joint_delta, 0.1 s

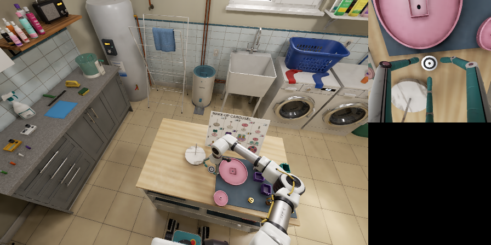R joints 75 36 -89 88 -103 82 89, 527 -103 43, 0 0 -100, -82 58 0, 67, tips 0 -40 200, 35 20 199, -35 20 200. Torso joints 452. Base. Camera 55 7 1111, 61 12 -78, 19 -98 0

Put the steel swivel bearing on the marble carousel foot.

R482490491482485482491501t500499500i500501500m500500500 B500500500
